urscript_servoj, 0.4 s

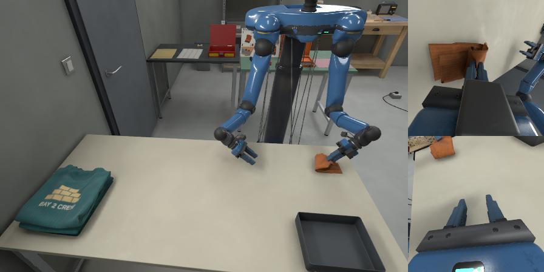R joints 29 20 78 59 -104 90, 553 -269 56, 26 81 -53, 95 -30 0, 45. L joints 9 14 95 45 -103 1, 534 130 60, 11 -68 -72, -8 -73 68, 7. Torso joints 597. Base. Camera 1444 -432 907, -78 -9 -62, -9 100 -3
servoj([0.5116, 0.3408, 1.3587, 1.0246, -1.8090, 1.5707]) # right
rq_move(132) # right
servoj([0.1563, 0.2365, 1.6520, 0.7916, -1.7961, 0.0260]) # left
rq_move(236) # left
set_torso([0.597])
set_base([0.000, 0.000, 0.0000])

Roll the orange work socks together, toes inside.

servoj([0.2409, 0.2612, 1.5210, 0.9005, -1.8076, -0.0683]) # left
rq_move(234) # left
